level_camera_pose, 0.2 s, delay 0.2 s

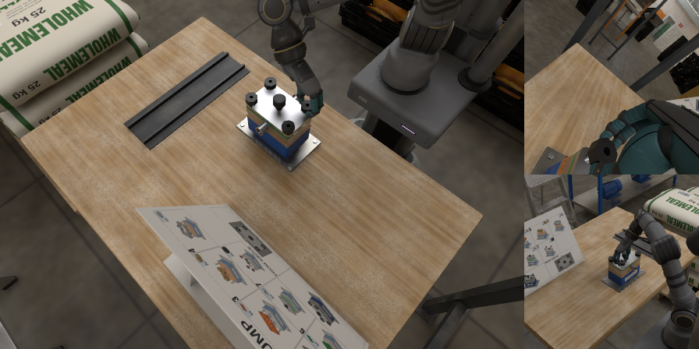R 85 605 468, 3 100 -2, 51 -3 -86, 22, tips 12 22 104, 21 57 105, 5 57 105. Base. Camera 1603, -2 90 44, 100 2 0
R521651367503600498551497414022t500500500i500500500m500500500 B500500500

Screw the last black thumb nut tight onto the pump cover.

R521654367502600498548497412007t501509498i499494499m500496499
